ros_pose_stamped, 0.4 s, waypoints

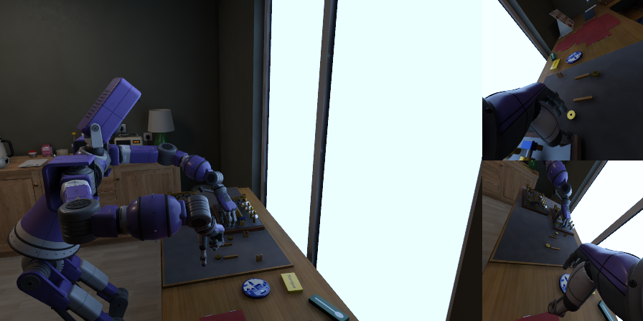R 471 -430 206, 0 0 -100, 54 84 0, 47, tips 15 4 124, 15 89 126, 7 43 74, -10 40 66. L 619 -3 83, -1 0 -100, -47 88 1, 40, tips 15 -19 124, 24 -74 125, 6 -75 125, -10 -41 66. Base. Camera 341 -1270 748, 26 93 -27, 96 -27 0
right_pose: {position: {x: 0.4709, y: -0.4303, z: 0.2060}, orientation: {x: 0.282, y: 0.959, z: -0.002, w: 0.002}}
right_gripper: {position: 0.0473}
right_thumb: {thumb_x: 0.0150, thumb_y: 0.0040, thumb_z: 0.1243}
right_index: {index_x: 0.0151, index_y: 0.0893, index_z: 0.1256}
right_middle: {middle_x: 0.0065, middle_y: 0.0433, middle_z: 0.0741}
right_ring: {ring_x: -0.0099, ring_y: 0.0402, ring_z: 0.0657}
left_pose: {position: {x: 0.6188, y: -0.0029, z: 0.0825}, orientation: {x: 0.240, y: -0.971, z: -0.003, w: 0.005}}
left_gripper: {position: 0.0400}
left_thumb: {thumb_x: 0.0151, thumb_y: -0.0194, thumb_z: 0.1245}
left_index: {index_x: 0.0237, index_y: -0.0742, index_z: 0.1251}
left_middle: {middle_x: 0.0059, middle_y: -0.0746, middle_z: 0.1252}
left_ring: {ring_x: -0.0098, ring_y: -0.0405, ring_z: 0.0657}
base: {forward: 0.0000, left: 0.0000, turn_left: 0.000}

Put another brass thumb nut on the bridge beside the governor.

right_pose: {position: {x: 0.4708, y: -0.4305, z: 0.2054}, orientation: {x: 0.282, y: 0.959, z: -0.001, w: 0.002}}
right_gripper: {position: 0.0472}
right_thumb: {thumb_x: 0.0149, thumb_y: 0.0046, thumb_z: 0.1242}
right_index: {index_x: 0.0152, index_y: 0.0895, index_z: 0.1256}
right_middle: {middle_x: 0.0066, middle_y: 0.0433, middle_z: 0.0742}
right_ring: {ring_x: -0.0099, ring_y: 0.0402, ring_z: 0.0658}
left_pose: {position: {x: 0.6322, y: -0.0385, z: 0.0564}, orientation: {x: 0.328, y: -0.945, z: 0.001, w: -0.002}}
left_thumb: {thumb_x: 0.0152, thumb_y: -0.0192, thumb_z: 0.1245}
left_index: {index_x: 0.0236, index_y: -0.0739, index_z: 0.1251}
left_ring: {ring_x: -0.0098, ring_y: -0.0405, ring_z: 0.0658}
base: {forward: -0.0003, left: -0.0002, turn_left: 0.000}
